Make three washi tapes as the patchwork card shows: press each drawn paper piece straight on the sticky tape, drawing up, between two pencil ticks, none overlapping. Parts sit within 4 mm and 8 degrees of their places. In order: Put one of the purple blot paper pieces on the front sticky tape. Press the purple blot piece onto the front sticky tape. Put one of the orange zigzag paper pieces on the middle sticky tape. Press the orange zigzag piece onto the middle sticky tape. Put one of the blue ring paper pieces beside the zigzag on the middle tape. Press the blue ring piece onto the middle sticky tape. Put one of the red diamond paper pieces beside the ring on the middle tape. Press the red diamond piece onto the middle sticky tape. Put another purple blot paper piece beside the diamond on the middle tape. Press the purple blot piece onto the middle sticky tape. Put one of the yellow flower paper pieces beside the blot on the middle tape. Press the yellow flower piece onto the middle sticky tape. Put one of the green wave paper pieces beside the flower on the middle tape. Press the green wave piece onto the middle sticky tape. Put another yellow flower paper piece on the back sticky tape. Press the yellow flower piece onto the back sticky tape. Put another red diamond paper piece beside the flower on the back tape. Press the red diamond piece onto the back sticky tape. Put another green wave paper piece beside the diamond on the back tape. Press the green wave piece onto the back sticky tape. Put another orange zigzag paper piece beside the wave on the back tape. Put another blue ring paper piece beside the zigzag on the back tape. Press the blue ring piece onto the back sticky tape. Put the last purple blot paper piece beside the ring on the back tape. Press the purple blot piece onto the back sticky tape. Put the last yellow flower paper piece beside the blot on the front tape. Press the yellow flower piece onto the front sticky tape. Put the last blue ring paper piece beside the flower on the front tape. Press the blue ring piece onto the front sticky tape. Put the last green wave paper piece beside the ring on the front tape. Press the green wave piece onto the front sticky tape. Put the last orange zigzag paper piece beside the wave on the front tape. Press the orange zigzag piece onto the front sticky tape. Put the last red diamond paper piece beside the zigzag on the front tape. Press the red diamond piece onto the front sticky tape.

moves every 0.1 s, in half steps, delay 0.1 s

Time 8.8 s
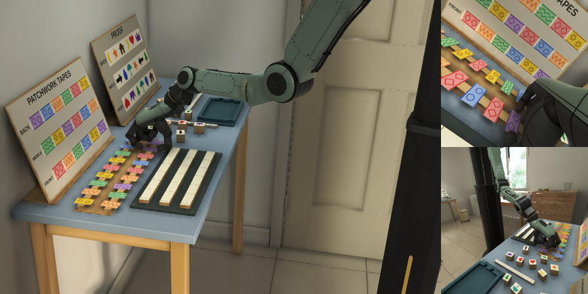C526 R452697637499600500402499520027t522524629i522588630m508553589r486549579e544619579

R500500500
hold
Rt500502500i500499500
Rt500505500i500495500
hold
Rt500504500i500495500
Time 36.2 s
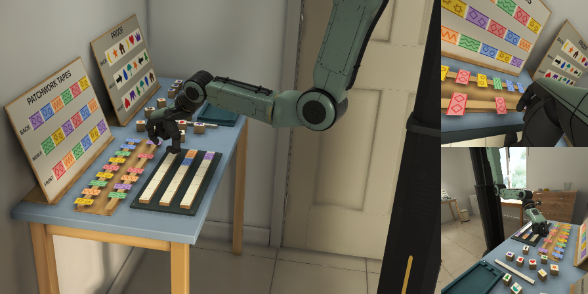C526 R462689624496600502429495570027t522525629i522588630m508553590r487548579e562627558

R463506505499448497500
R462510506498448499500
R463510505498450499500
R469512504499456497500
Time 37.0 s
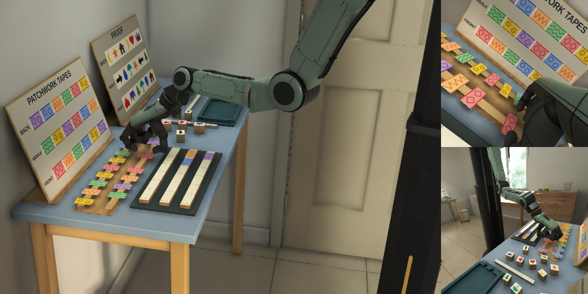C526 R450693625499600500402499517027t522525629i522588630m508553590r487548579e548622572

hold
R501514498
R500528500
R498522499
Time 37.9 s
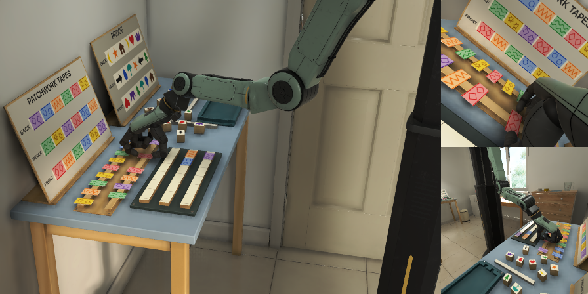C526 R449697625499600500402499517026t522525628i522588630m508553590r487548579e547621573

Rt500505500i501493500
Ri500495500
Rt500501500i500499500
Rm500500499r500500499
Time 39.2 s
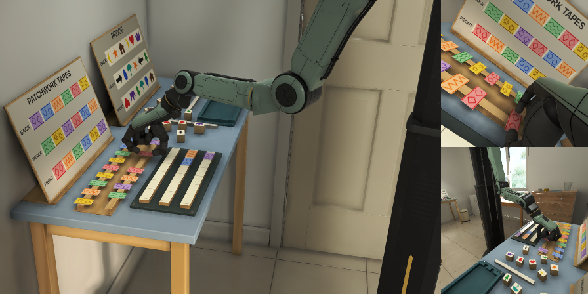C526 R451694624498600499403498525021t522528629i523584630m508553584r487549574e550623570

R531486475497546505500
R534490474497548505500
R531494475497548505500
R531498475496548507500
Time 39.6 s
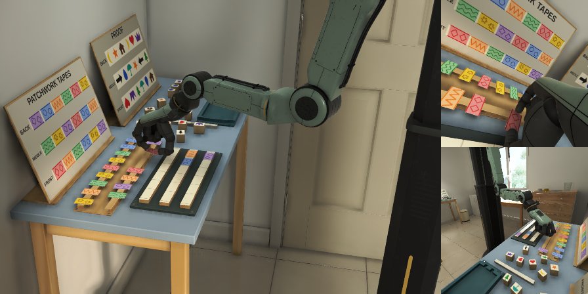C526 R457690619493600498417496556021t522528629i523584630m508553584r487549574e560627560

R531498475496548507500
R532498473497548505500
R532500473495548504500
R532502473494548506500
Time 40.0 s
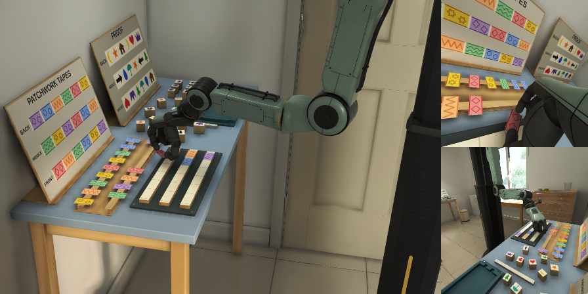C526 R464689614488599499443494582020t522529629i523584630m508553584r487549574e569628554

R531502475496548507500
R532502473497550505500
R534506470494554506500
R535508468494558506500
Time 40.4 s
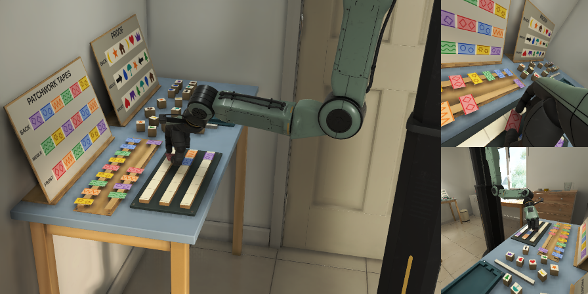C526 R471689608483598501477495597020t522529629i523584630m508553584r487549574e573629551

R534510470494554506500
R527514477495542504500
R517514485496528502500
R507508493
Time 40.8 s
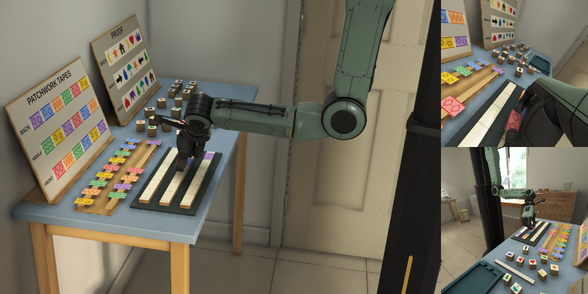C526 R478691602478598505516498599020t522529629i523584630m508553584r487549574e574629550

hold
hold
hold
R498508499499502497500
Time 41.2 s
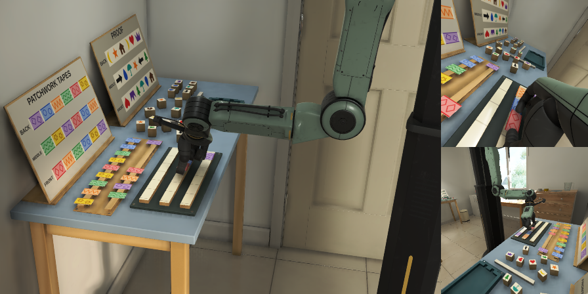C526 R479692601478598505521499598020t522529629i523584630m508553584r487549574e573629550

R496514499499504494500
R496512499
R498508499
hold
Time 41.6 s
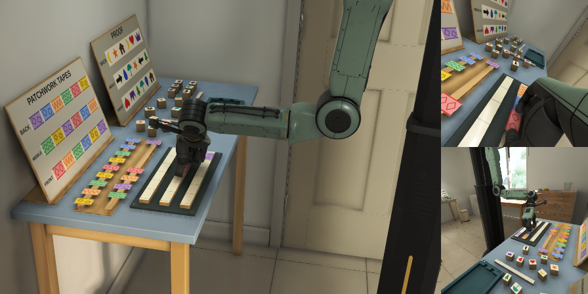C526 R478694601481598505523499597020t522529628i523584630m508553584r487549574e570629551

hold
hold
hold
hold
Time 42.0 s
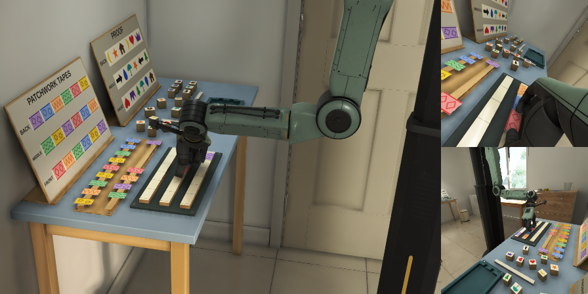C526 R479694601481598505522499597020t522529628i523584630m508553584r487549574e570629551

Rt501501500i500498500
Ri500499500
Rt500499500i500501500
hold
Rt500498500i500502500
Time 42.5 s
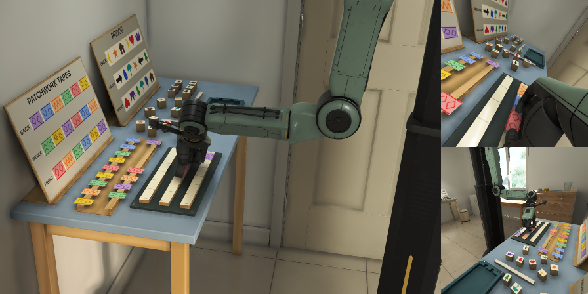C526 R479694601481598505522499597021t522528628i523584630m508553584r487549574e571629551

Rt500498500
Rt500496500i500503500
Ri499503500
R500500500
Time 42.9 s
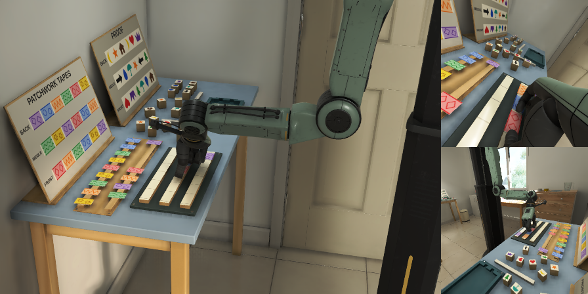C526 R479695601481598505522499597025t522525628i523586630m508553584r487549574e571629551

R500492500501500496500t499498500i499502500
R500486500501500491500t499500500
Rt500501500m500500502r500500502
R497496501i500499500m500500504r500499503
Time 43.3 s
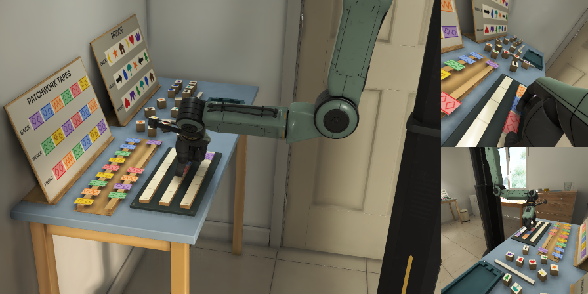C526 R479693601485599506522498597028t521524628i522589630m508553584r487549574e569628551

Rm500500504r500499504
Rm500500503
Rm500500502r500500502
hold
R502500501501500498500m500500501r500500501
R501502503
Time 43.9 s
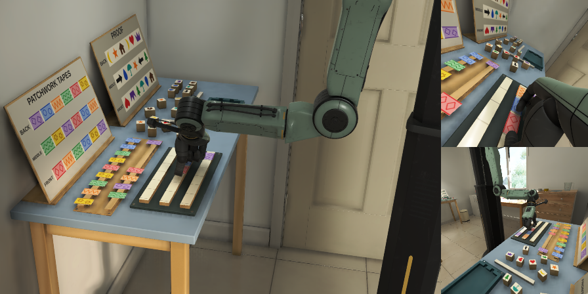C526 R479693601485599506522498597026t522525628i522588630m508552589r487548579e569628551

hold
R500500500
hold
hold
R504498531503502492500
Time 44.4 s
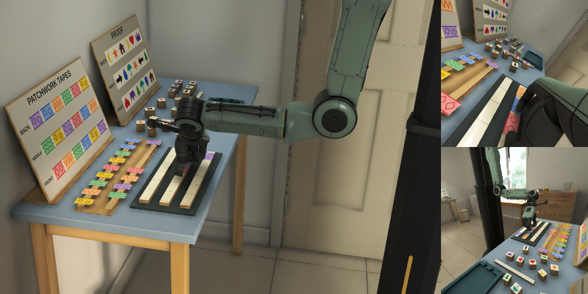C526 R479693601486599506522497597026t522525628i522588630m508552589r487548580e568628551

R507498555503502485500
R504502541502500489500
R502508516
R502510501501500498500
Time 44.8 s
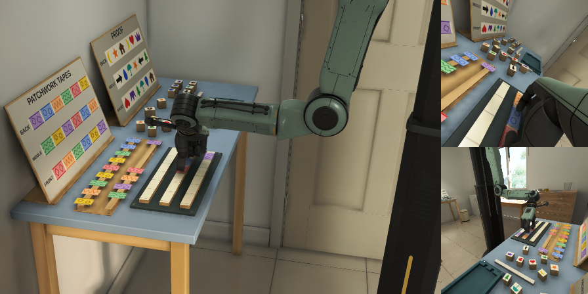C526 R480693609492599508523494597026t522525628i522588630m508552589r487548580e564628553

R501510498
hold
R500506500t500499501
hold
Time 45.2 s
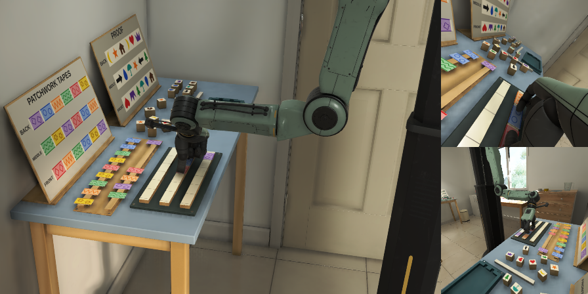C526 R480694609493599508523494597026t522525628i522588630m508552589r487548580e564628553

Rt501499502
R499502497500498500500
R489488491501486498500t501498502
R476474482501470498500
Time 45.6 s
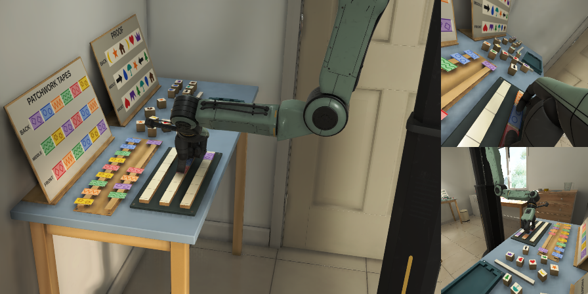C526 R480694609493599507522495597025t522526628i522588630m508552589r487548580e564628553

R454472468502448497500t500499500
R439478458501430496500
R434486455501424496500t500501499
R436494456501424496500
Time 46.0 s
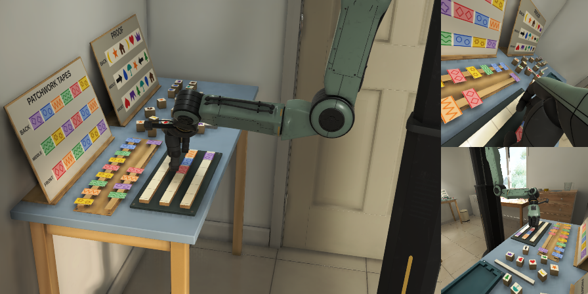C526 R471689602494600505485494599027t522524629i522588630m508552589r487548580e567628552

R439500455499428497500
R442502460498432499500
R448502463499436497500
R449504464499440497500
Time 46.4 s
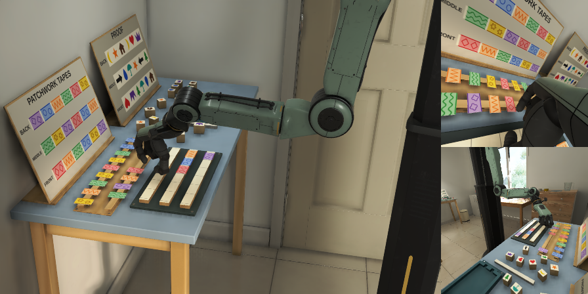C526 R457689593495600503436495576026t522525629i522588630m508552589r487548580e567628552

R448506463498440499500
R449508464498440499500
R448508466499442497500
R456512472499452497500
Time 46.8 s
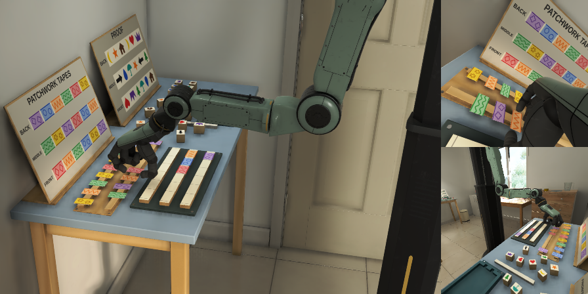C526 R445690584498600501406497535026t522525629i522588630m508552589r487548580e560627554

R467514478498462499500
R483512486497478501500
R493504496497492501500
hold
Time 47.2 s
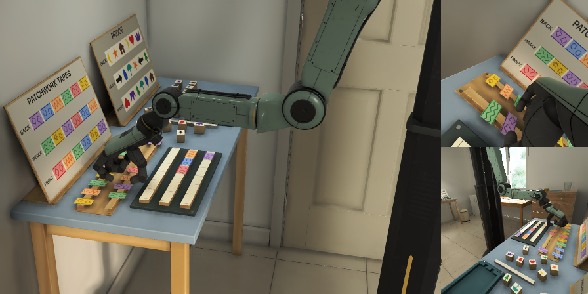C526 R439693579499600501401499512026t522525629i522588630m508552589r487548580e553626556

hold
hold
hold
R500514500
R501526498
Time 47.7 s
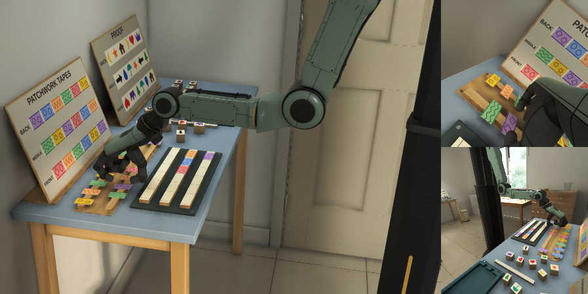C526 R439693580499600500401499512026t522525629i522588630m508552589r487548580e552625557

R501520498
R498508499
hold
hold
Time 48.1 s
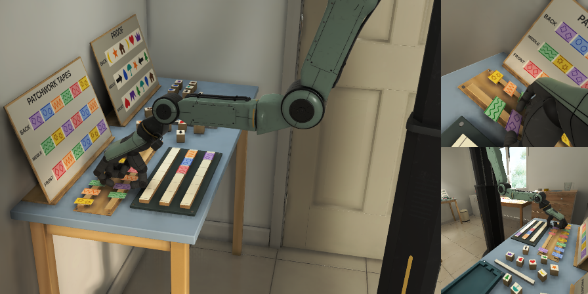C526 R439697579499600500401499512026t522525629i522588630m508552589r487548580e552625557

hold
Rt500503500i500497500
Rt500505500i501495500
hold
Rt500503500i501496500
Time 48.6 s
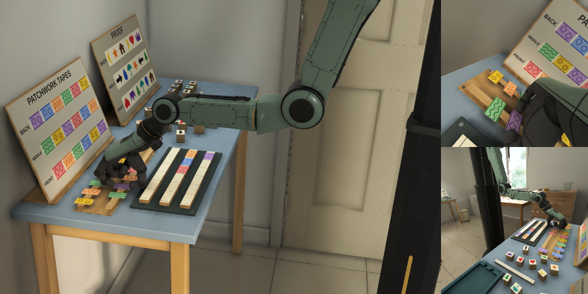C526 R439697579499600500401499512022t522527629i522585630m508552589r487548580e552625557

Rt500499500i500499500m500500499r500500499
Rm500500497r500500497
Rm500500496
R500500500m500500496r500500497
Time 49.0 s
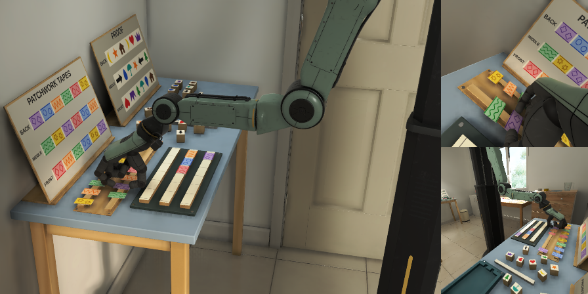C526 R439697579499600500401499512021t522528629i523583630m508553587r487548578e552625557

R500496500t500502500i500498500r500501497
R500494500
R506486502500508500500
R517476506499522502500
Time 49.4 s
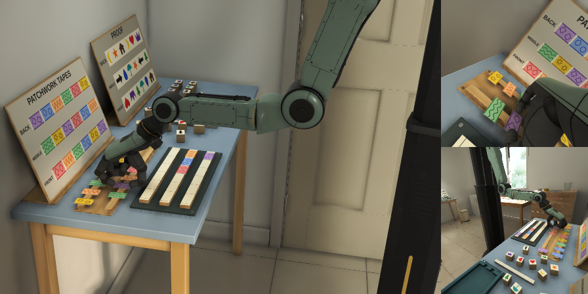C526 R439696579499600500401499512021t522528629i523583631m508553584r487549575e552625557

R528474509497534505500
R537480510496544507500
R542486508496552507500
R544490510497554505500
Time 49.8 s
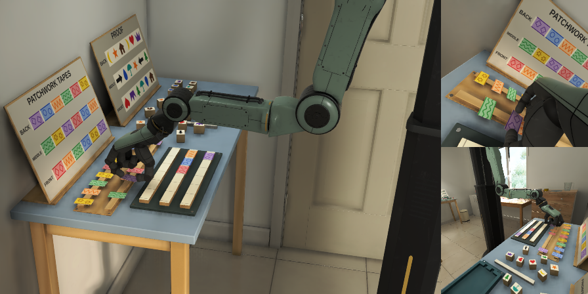C526 R446691581495600498408496540021t522528629i523583631m508553584r487549574e560627554

R543494511497554505500
R543496511496554507500
R543498511496554507500
R546500511494558506500
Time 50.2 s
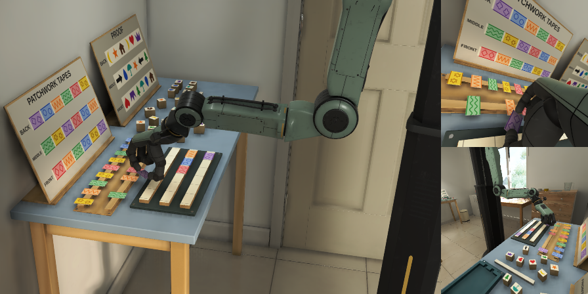C526 R455689584489599498433494574021t522528629i523583631m508553584r487549574e569628551

R548500510494562506500
R550504511495562504500
R552506512494564506500
R556508513494572506500
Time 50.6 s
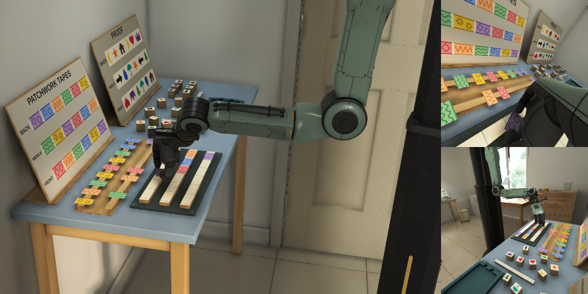C526 R465689586483598500473496596021t522528629i523583631m508553584r487549574e573629550

R554510512494568506500
R541514507497552505500
R526514505497532501500
R511508502498516499500
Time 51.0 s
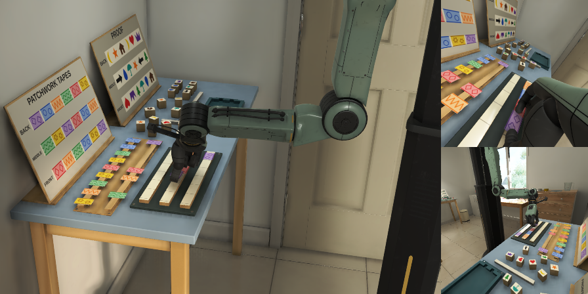C526 R476691589478597505517499599021t522528629i523583631m508553584r487549574e573629550

hold
hold
hold
R499508502499490494500
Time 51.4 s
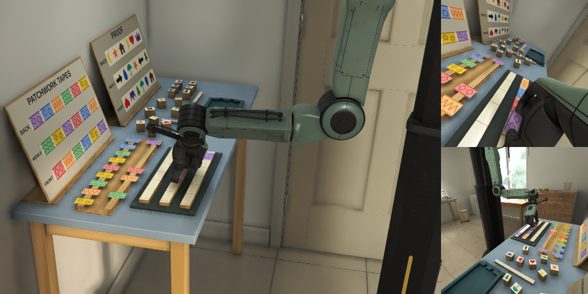C526 R476692589478598505521499598021t522528629i523583631m508553584r487549574e572629550

R496514502498482492500
R496512502499486494500
R500508500
hold
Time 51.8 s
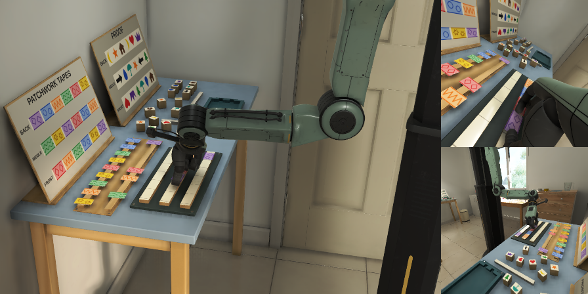C526 R476694589482598503513500599021t522528629i523583631m508553584r487549574e571629550

hold
Rt500502499i500498499m500500499
Rt500501499i500500499m500500501r500500501
R500502500t500499500i500503500m500500503r500499504
Rt500497500i500504500m500500505r500499505
Rt500496500i499505501m500500504
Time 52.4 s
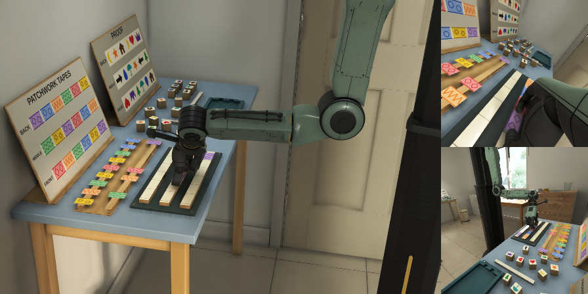C526 R476694589482598503512500599022t522528629i523585630m508552586r487549577e572629550

Rr500500502
R500500500m500500501
R500494500502500497500
R500488500503502495500
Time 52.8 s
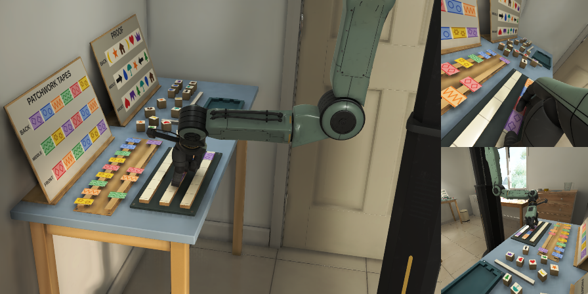C526 R476694589483598503512499599027t522524629i522588630m508552589r487548580e572629550

R498488499
R500496500501500498500
R500500500i500499500
hold
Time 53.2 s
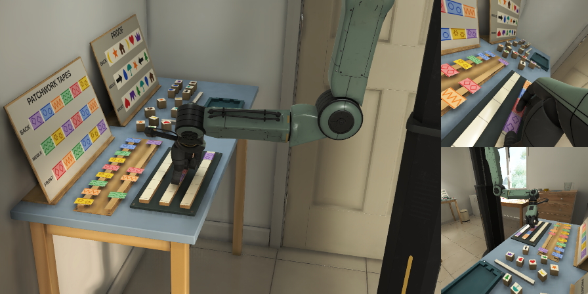C526 R476693589485599504513498599027t522524629i522589631m508552589r487548580e570629550

R499500504
R502500530503500492500
R501500553505500484500
R500502540
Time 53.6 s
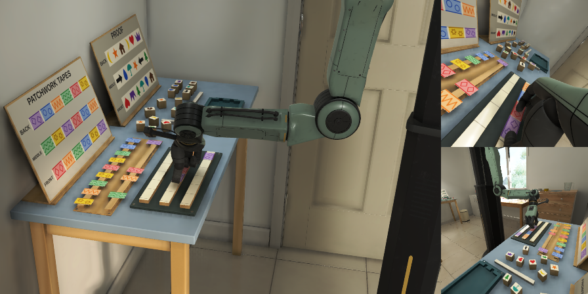C526 R476693592487599505513496599027t522524629i522588631m508552589r487548580e569628550

R500506514
R502510501
R501510498
R499508497
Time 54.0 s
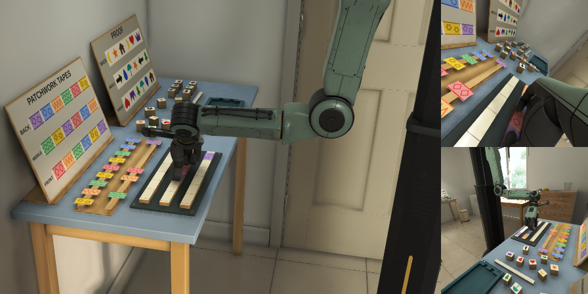C526 R476694597492599507513494599027t522524628i522588631m508552589r487548580e566628551

R500508500501500498500t500500501
R500506500
hold
R498504499
R488492492501492498500
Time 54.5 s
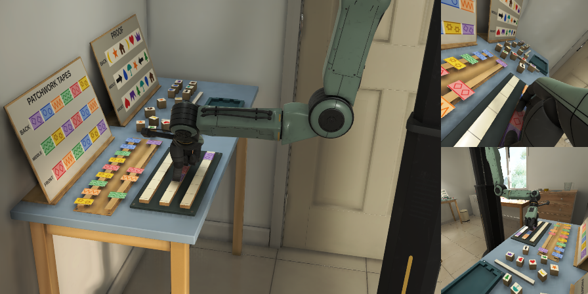C526 R476694597492599507513494599026t522525628i522588631m508552589r487548580e566628551

R473478483501480498500t500499502
R449472469501462498500t500499501
R430478457502446497500t500500499
R412484445501434496500t500500499
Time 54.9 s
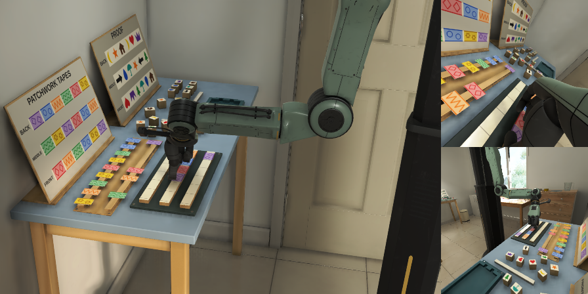C526 R472691594492600506502494600026t522525629i522588631m508552589r487548580e565628551

R400492437501426496500
R396496437501422496500
R397500438498424496500
R403504439498428496500
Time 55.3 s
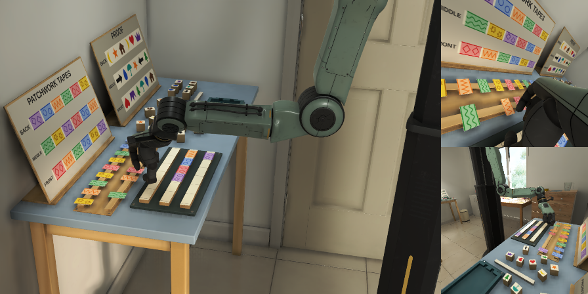C526 R450689580495600504446494584026t522525629i522588631m508552589r487548580e559627550

R408506443499430497500
R413508446498434499500
R417510451498438499500
R427512457498446499500
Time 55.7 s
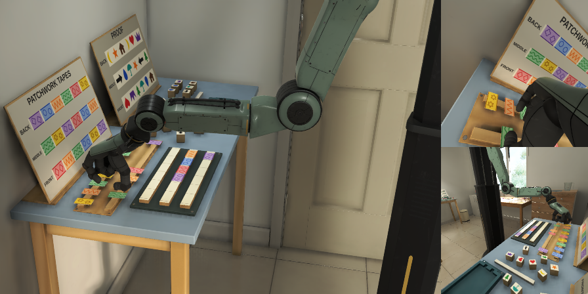C526 R429690567498600502411497545026t522525629i522588631m508552589r487548580e545624551

R449512469498462499500
R470512480498476499500
R487506491
hold
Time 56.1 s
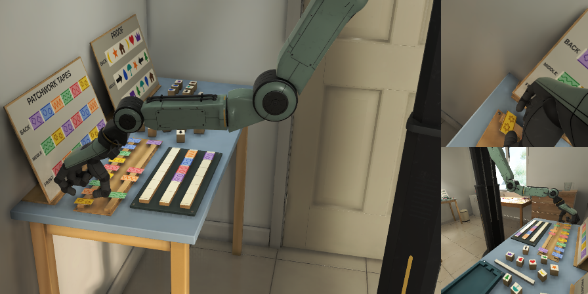C526 R418693560499600501401499516026t522525629i522588631m508552589r487548580e533619553

R502500501
hold
R500506500
R503518499
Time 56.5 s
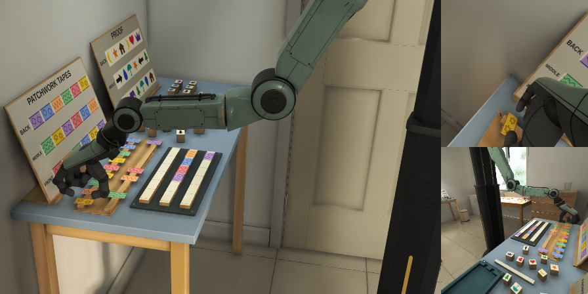C526 R417693560499600501401499515026t522525629i522588631m508552589r487548580e532618553

R504524501
R502516501
hold
R498500499
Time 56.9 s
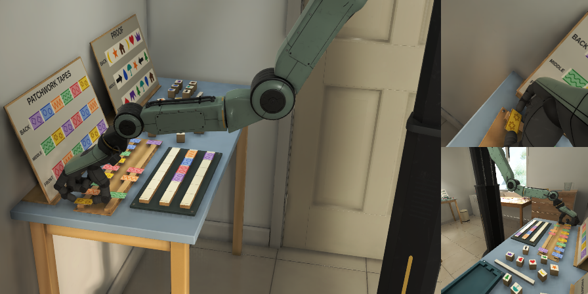C526 R418697560499600500401499515026t522525629i522588631m508552589r487548580e532618553

hold
R500500500
hold
Rt500503500i500497500
Rt500505500i501495500
Ri501495500
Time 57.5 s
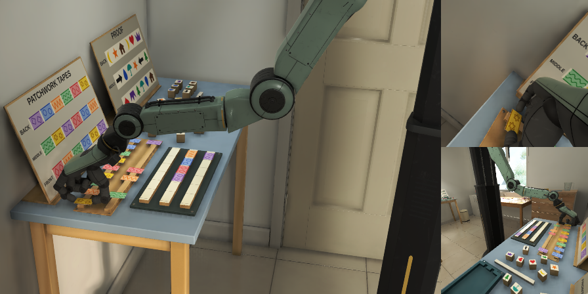C526 R418697560499600500401499515024t522526629i522586631m508552589r487548580e532618553

Rt500500501i500498500
Rt500500499i500499499m500500499r500500499
Rt500500499m500500497r500500497
Rt500502499i500498499m500500496r500500496
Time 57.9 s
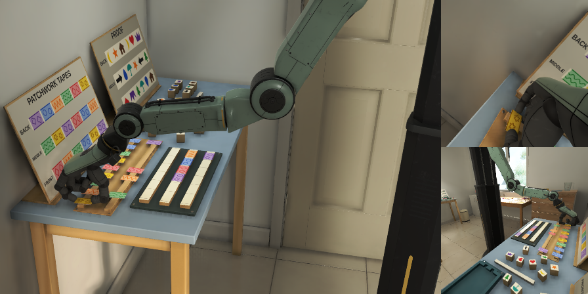C526 R418697560499600500401499515021t522527629i523583630m508552589r487548579e532618553

R500500500i500498500m500500496
R500498500r500501498
R500494500r500501498
R506488502499506502500m500500499
